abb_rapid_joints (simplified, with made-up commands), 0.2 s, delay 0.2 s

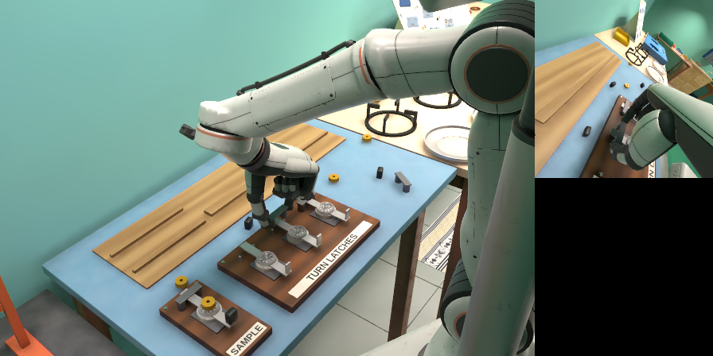R joints -35 2 119 -63 86 93, 478 127 65, 0 0 -100, 39 -92 0, 29, tips 21 32 176, 21 101 178, 9 64 89, -14 60 80, -31 59 72. Torso joints 359. Base. Camera -288 490 736, 75 -34 -57, -44 -90 -4
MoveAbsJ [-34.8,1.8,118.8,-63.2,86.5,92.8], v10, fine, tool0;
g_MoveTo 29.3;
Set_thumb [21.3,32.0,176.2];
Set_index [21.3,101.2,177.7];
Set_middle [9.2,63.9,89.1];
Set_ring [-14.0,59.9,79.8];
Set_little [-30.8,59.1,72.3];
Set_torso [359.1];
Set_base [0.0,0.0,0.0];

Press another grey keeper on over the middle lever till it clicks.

MoveAbsJ [-34.3,1.6,120.0,-63.1,84.6,93.1], v30, fine, tool0;
g_MoveTo 14.1;
Set_thumb [21.3,44.0,174.2];
Set_index [22.6,90.6,175.9];
Set_middle [9.2,63.3,89.4];
Set_ring [-14.2,60.3,79.4];
Set_little [-30.2,58.9,72.9];
Set_base [0.0,-0.1,0.0];
